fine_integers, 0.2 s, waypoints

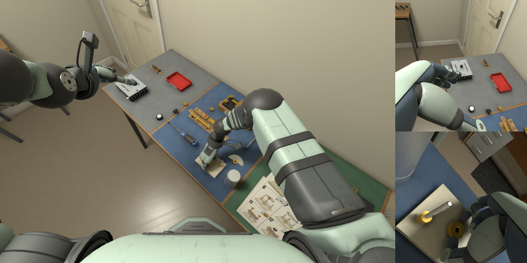R 416 -56 14, 6 -13 -99, -71 69 -14, 17, tips 14 18 91, 14 60 92, 6 36 60, -9 34 53. L 485 199 433, 51 -58 -63, -62 -76 19, 81, tips 13 10 103, 18 -89 104, 3 -89 105, -11 -90 102. Base. Head 0 58. Camera 124 2 747, 53 0 -85, 0 -100 0
41646,-5628,1375,-12089,28807,-2255,1747,1366,1789,9061,1393,5999,9164,567,3594,5951,-851,3425,5268,48465,19886,43262,23825,-7317,10083,8060,1261,1027,10332,1775,-8899,10427,336,-8949,10526,-1056,-9013,10209,0,0,0,6,10134

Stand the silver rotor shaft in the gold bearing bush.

41566,-5432,3129,-12088,28804,-2254,1681,1369,1892,9060,1374,5981,9156,567,3629,6100,-852,3380,5511,48470,19869,43266,23838,-7323,10072,8060,1261,1027,10332,1775,-8899,10427,336,-8949,10526,-1056,-9013,10209,-2,3,3,-15,10109
